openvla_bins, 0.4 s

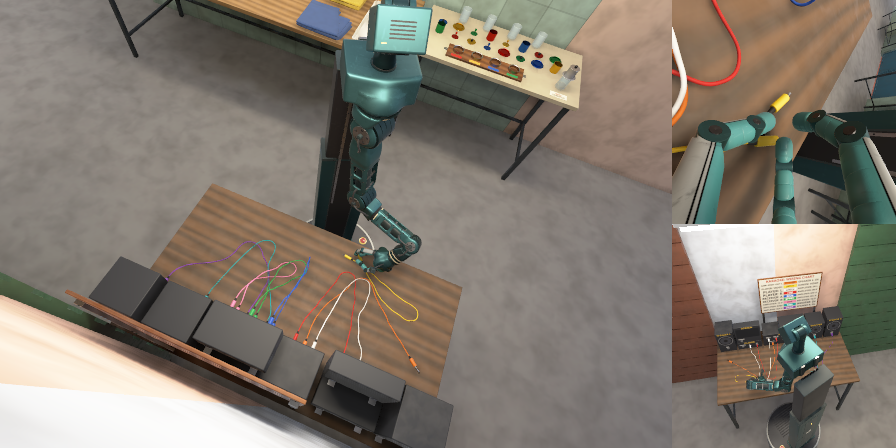R 99 136 1457, -77 -4 63, 13 -99 9, 21, tips 0 -19 153, 16 9 153, -16 9 152. Base. Camera 1374, 11 -47 -88

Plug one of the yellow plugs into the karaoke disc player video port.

137 130 126 132 119 136 37 128 128 128 128 128 128 128 128 128 128 128 128
